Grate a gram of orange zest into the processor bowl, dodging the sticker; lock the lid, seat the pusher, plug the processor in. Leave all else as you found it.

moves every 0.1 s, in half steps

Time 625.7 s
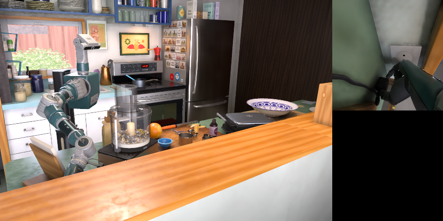C516 R403640451437568463551500414022t515521624i515571625m506545562r490543556l478542551e363576544

hold
hold
hold
hold
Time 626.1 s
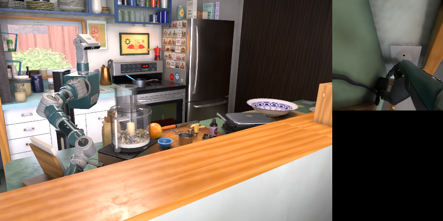C516 R403640451437568463551500414022t515521624i515571625m506545562r490543556l478542551e363576544

hold
hold
hold
hold
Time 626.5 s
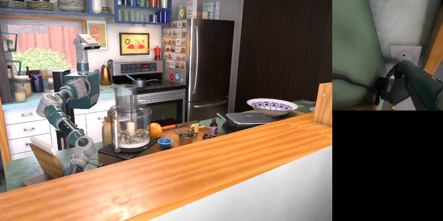C516 R403640451437568463551500414022t515521624i515571625m506545562r490543556l478542551e363576544

hold
hold
hold
hold
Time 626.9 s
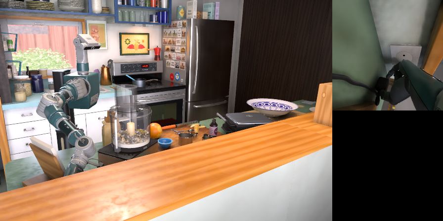C516 R403640451437568463551500414022t515521624i515571625m506545562r490543556l478542551e363576544

hold
hold
hold
hold
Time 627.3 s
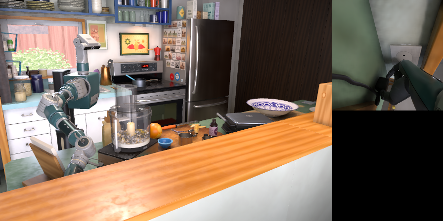C516 R403640451437568463551500414022t515521624i515571625m506545562r490543556l478542551e363576544

hold
Rt501520496i503480495m500500501r500499501
Rt502528492i504472491
Rt502529491
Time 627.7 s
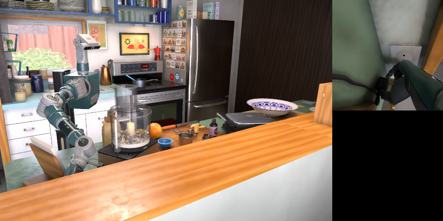C516 R403640451437568463551500414021t515521624i515570625m506545563r490543556l478542551e363576544

R497498505499500502500t502530491i504470490r500501499
R500494507501492510500t502529491
R503492509504482519500m500500499
R503490509504478522500
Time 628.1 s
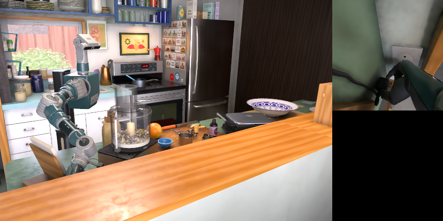C516 R403640452434564460556506417021t515522624i514570625m506545563r490543556l478542551e363576544

R503490509504478522500
R503492509505478525500
R505492511505478525500
R505492511503478524500
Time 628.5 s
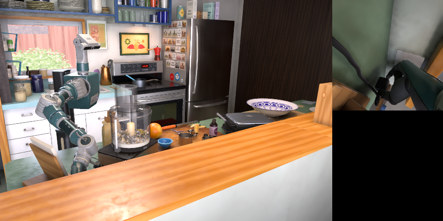C516 R404638453431553451566520428021t515522624i514570625m506545562r490543556l478542551e361576544

R503490509503478524500
R503492509505478525500
R504492508505480525500
R504492508503480524500
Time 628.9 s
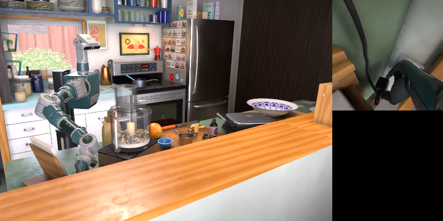C516 R406636453430542442572536440021t515522624i514570625m506545562r490543556l478542551e361576544

R505492511502480526500
R503494509504480527500
R502494508505480525500
R502494508503480524500
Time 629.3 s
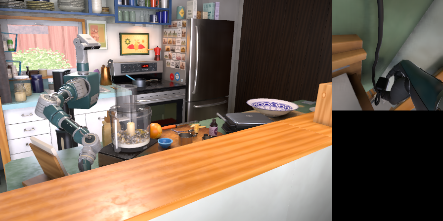C516 R407635454432532433572550451021t515522624i514570625m506545562r490543556l478542551e360576544

R504494508502480526500
R504494508504480527500
R504494508504480527500
R502494508504480527500
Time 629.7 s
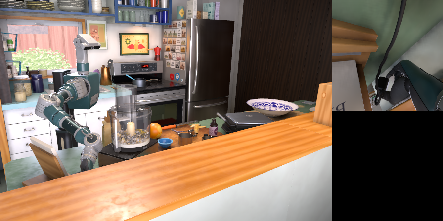C516 R409634455439520423566566465021t515522624i514570625m506545562r490543556l478542551e360576544

R502494508504482527500
R503494507504482527500t503531490i506468488
R506494506504482527500
R506494506504482527500
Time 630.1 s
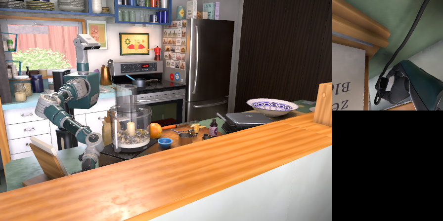C516 R411632456447510416555580475021t516522624i514570625m506545562r490543556l478542551e361576544

R504494508504482527500
R503494507504482527500
R504494505504482527500
R506494506504482527500
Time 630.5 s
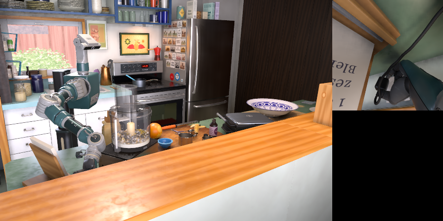C516 R412631456457503410540590484021t516522624i515570625m506545562r490543556l478542551e361576544

R506496506505482525500
R504496505505484525500
R504494505505486525500
R504494505504488522500
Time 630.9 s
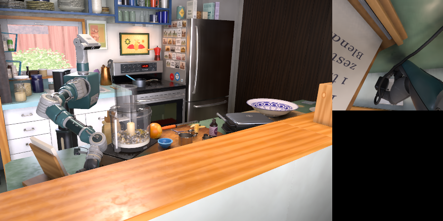C516 R414631457467500406525596491021t516522624i515570625m506545562r490543556l478542551e363576544

R502496504504488519500
R502496504504488519500
R502496504504490519500
R502496504504490519500
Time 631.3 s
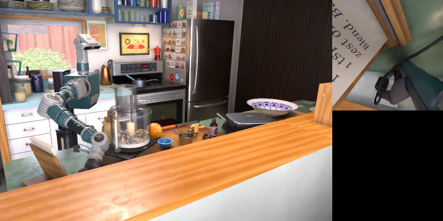C516 R416631457476498403508600496021t516522624i515570625m506545562r490543556l478542551e364576544

R501496503503490517500
R499496502502494511500
hold
R494496501500498500500
